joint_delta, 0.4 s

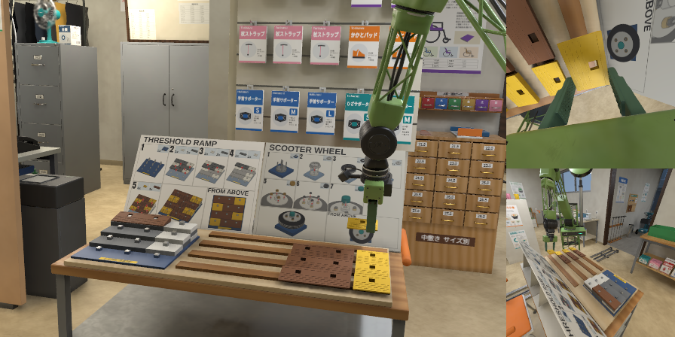R joints 16 36 129 -51 11 5, 667 -210 91, 10 -18 -98, 46 -86 20, 56. Torso joints 586. Base. Camera 48 969 478, 65 -74 -19, -75 -67 3

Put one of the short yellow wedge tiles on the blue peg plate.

R445508427675559374491 B500500500
